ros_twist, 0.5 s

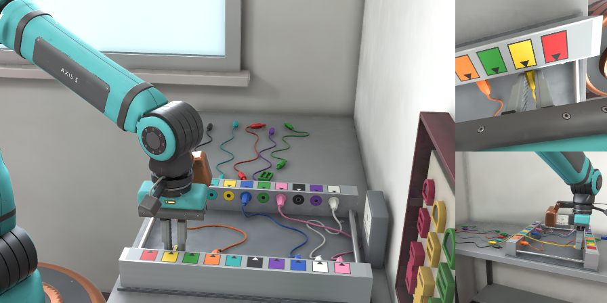R 523 -224 50, 0 0 -100, -100 0 0, 12. Camera 712 -1121 651, -10 91 -41, 99 11 0

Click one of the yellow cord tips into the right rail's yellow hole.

twist: {linear: {x: 0.000, y: -0.021, z: 0.000}, angular: {x: 0.00, y: 0.00, z: 0.00}}
gripper: {position: 0.000}
